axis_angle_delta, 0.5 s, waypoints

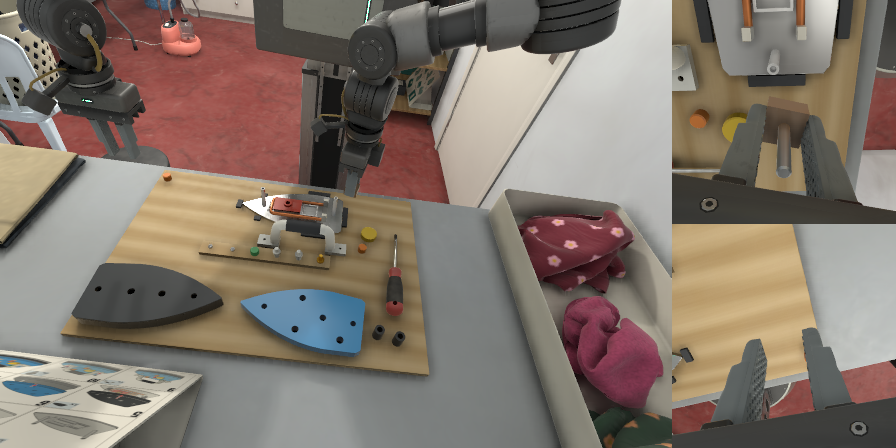R 510 -300 964, 0 0 -100, 5 -100 0, 28. L 403 118 891, 0 0 -100, -99 16 0, 27. Camera 937 119 1367, -66 -3 -75, -17 98 11

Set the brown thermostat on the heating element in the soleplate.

right position: 0.0 0.1 0.0
left position: 1.6 -8.5 -2.6; rotation: -0.01 0.00 1.00 14.4; gripper: 2.1
